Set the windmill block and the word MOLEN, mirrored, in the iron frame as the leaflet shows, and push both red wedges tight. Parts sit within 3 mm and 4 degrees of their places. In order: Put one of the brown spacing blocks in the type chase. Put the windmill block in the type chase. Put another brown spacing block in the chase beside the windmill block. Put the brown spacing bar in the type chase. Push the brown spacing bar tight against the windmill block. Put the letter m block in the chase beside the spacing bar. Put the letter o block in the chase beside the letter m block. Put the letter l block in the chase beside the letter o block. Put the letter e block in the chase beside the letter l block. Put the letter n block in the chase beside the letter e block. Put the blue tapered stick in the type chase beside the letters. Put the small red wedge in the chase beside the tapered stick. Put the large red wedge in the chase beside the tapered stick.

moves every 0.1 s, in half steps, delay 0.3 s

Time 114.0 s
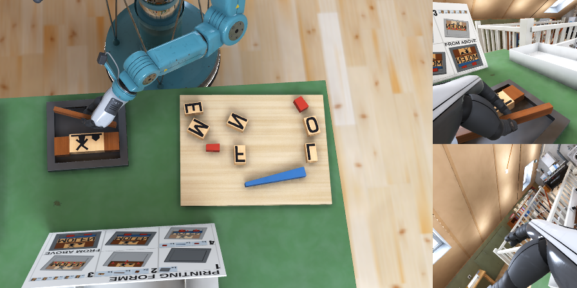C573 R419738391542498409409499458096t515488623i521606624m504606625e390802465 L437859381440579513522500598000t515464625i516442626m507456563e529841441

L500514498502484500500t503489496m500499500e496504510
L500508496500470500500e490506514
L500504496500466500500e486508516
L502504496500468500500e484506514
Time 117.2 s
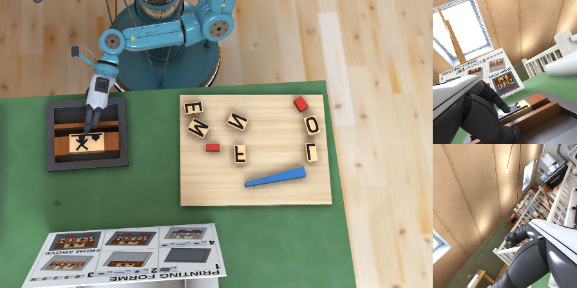C573 R419738391542498409409499458096t515488623i521606624m504606625e390802465 L438863376467576444489556582016t515475624i515431626m506456574e521842445

L503500474
L501500480
L502500486
L502500490e502494488
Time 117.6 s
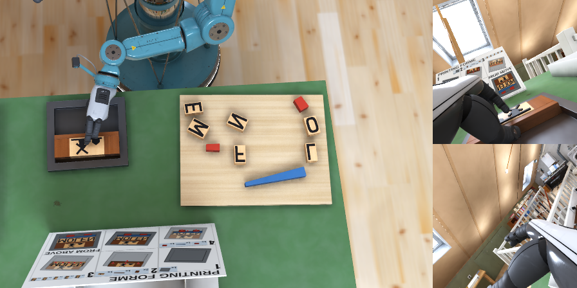C573 R419738391542498409409499458096t515488623i521606624m504606625e390802465 L438863369467576444489556582016t515475624i515431626m506456574e521841442

L502500496
L500500502
L498498510t499498500
L498490516
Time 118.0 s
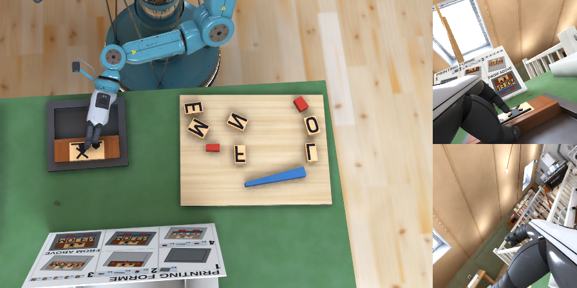C573 R419738391542498409409499458096t515488623i521606624m504606625e390802465 L439863366467576444489556582017t515476625i515431626m506456574e521839440

L498472518t500499500
L498456514
L500468506
L500488502
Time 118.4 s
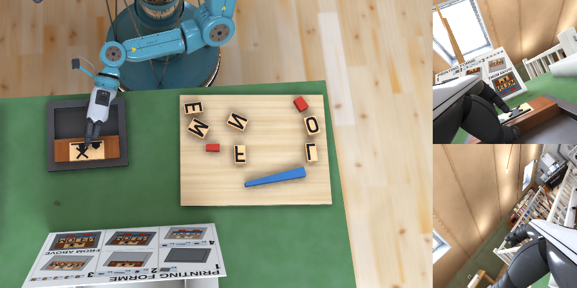C573 R419738391542498409409499458096t515488623i521606624m504606625e390802465 L439862368467576444489556582016t515475625i515431626m506456574e521840440

hold
hold
L522472501506494506500t500502500i500499500
L550446501512486514500t500507500i500494500
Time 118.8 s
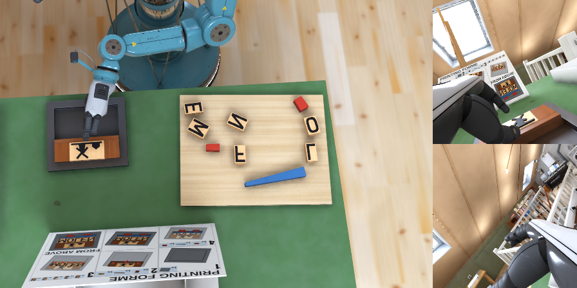C573 R419738391542498409409499458096t515488623i521606624m504606625e390802465 L438856370467576444489556582016t515474625i515431626m506456574e521840440

L584448504517476522500t500513500i500488500e542508509
L608464507517466526500t500516500i500484500e551512521
L620478507517458524500t500513500i500487500e547514531
L624488507514454518500i500493499e539512533
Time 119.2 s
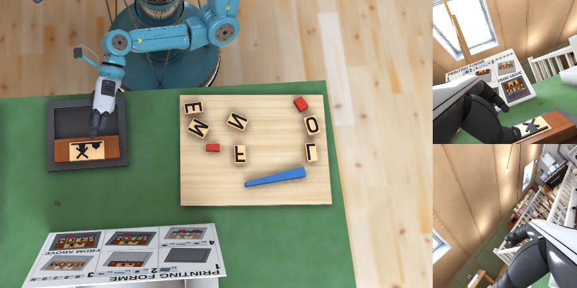C573 R419738391543498410409499457096t515488623i521606624m504606625e390802465 L445849370465577446480550584021t515478625i515428626m506456574e524840441

L626498509512452514500e535512533
L626504509512452512500e531510533
L626512507514452514500e531508533
L624520507514452518500e531506533
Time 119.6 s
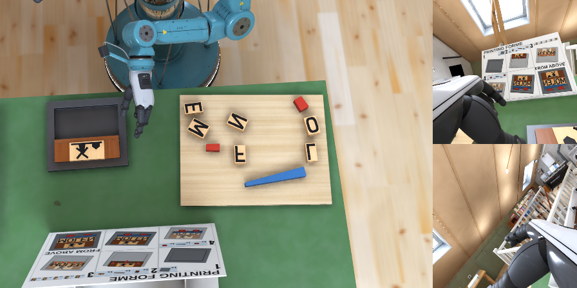C573 R419738391543498410409499457096t515488623i521606624m504606625e390802465 L471844372469578445448535578043t515493625i515413626m506456574e534843446

L614530505515460526500e537506539
L598538505515470532500e539504545
L570546504511480526500e533502545
L544548503504488518500e525500537
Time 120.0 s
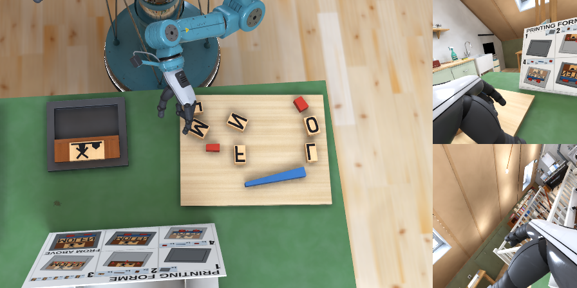C573 R419738391543498410410499457096t515488623i521606624m504606625e390802465 L498847374477580445421519559044t515494625i515413625m506456574e541845453

L520534499
L506512500500498502500
hold
hold
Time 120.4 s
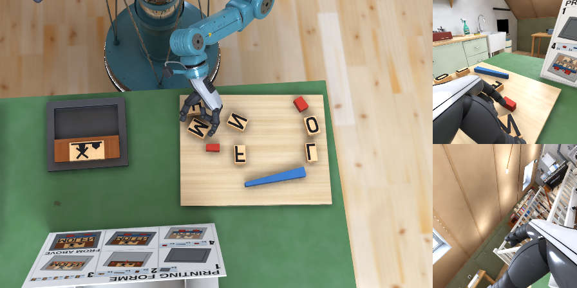C573 R419738391543498410409499457096t515488623i521606624m504606625e390802465 L511857375470579446413501549044t515494625i515413625m506456574e549845463

L498504500500498500500t500498500i500504500
L496510500t500496500i500506500
L498522500i500506500
L500532500t500497500i500505500
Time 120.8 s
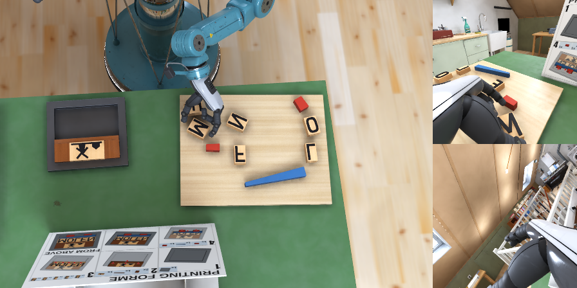C573 R419738391542498409409499458096t515488623i521606624m504606625e390802465 L511857375470579446413500549044t515494625i515413625m506456574e549845464

L500526500t500497500i500505500
L500514500t500497500i500505500
Lt500497500i500505500
L500502500t500496500i500505500
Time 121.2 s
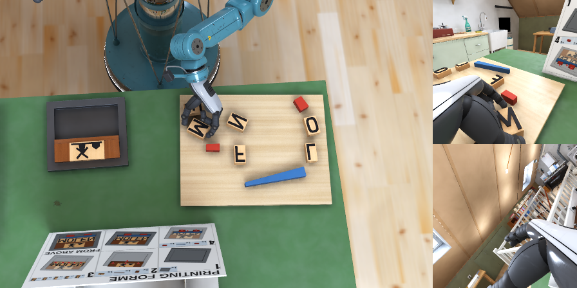C573 R419738391542498409409499458096t515488623i521606624m504606625e390802465 L511862374471579446412500548037t515490625i515420625m506456574e549846465

Lt500496500i500505500
Lt500498500i500502500
Lt501493499i501507499m500500498
Lt501487498i502512498m500500497
L500496500m500500497
L500474500t500486498i501514497m500500497
L496450500t501486498i501515497m500500497e497498480
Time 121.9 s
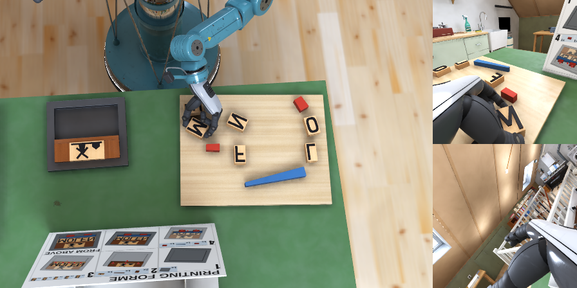C573 R419738391542498409409499458096t515488623i521606624m504606625e390802465 L511863374471579446412500548031t515487625i515425625m506456574e549846466

L480440501500506500500m500500497e491498470
L460440501500514500500m500500497e483498466
L432450502500522500500e471498463
L406462503500530500500m500500497e461498463
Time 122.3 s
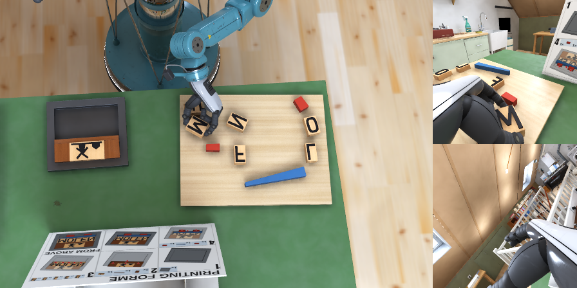C573 R419738391542498409409499458096t515488623i521606624m504606625e390802465 L511858375471579446412500548029t515485624i515426625m506456570e548846464

L394474503500534500500e457498465
L388482503500536500500m500500497e455498467
L386488503500536502500e455496469
L388492503500536502500e455494469
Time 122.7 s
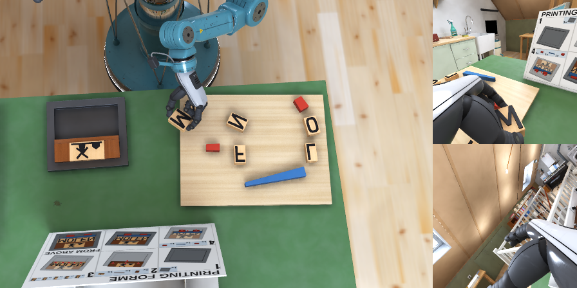C573 R419738391542498409409499458096t515488623i521606624m504606625e390802465 L497847375463579451421500561029t515485624i515426625m506456566e543845456

L388496503500536500500e455492471
L386500503500538500500e465484461
L386504501500538502500e471478453
L388508501500536502500e473472449
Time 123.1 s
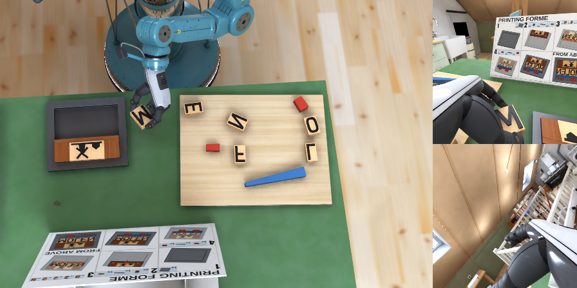C573 R419738391542498409409499458096t515488623i521606624m504606625e390802465 L472844376451579462439500579029t515485624i515426625m506456564e533844449

L388514501500536502500e471468447
L390520501500536502500e473464445
L402528501500532502500e469470459
L418532500500526500500
